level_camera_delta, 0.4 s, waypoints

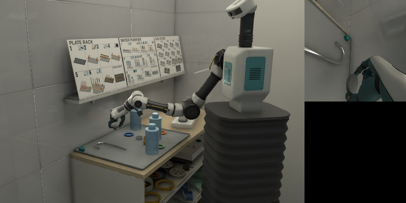R -221 553 1661, -26 88 40, -88 -4 -48, 27, tips 15 17 124, 16 75 125, 6 45 63, -10 41 57, -22 40 52. Base. Camera 654, 0 24 97, 100 0 0

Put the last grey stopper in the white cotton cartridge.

R551414495503497503485t501512498i501489498m500500500r500502499l500500500 B500500500
